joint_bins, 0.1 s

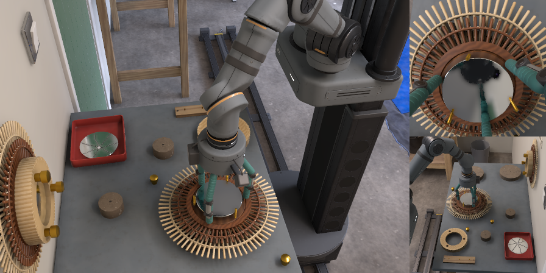R joints -78 42 42 100 -11 43 55, 407 386 67, 0 0 -100, 50 87 1, 116. Torso joints 780. Camera 544 1011 886, -12 -71 -69, -99 16 0

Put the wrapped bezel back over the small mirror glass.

128 128 128 128 128 128 128 238 128
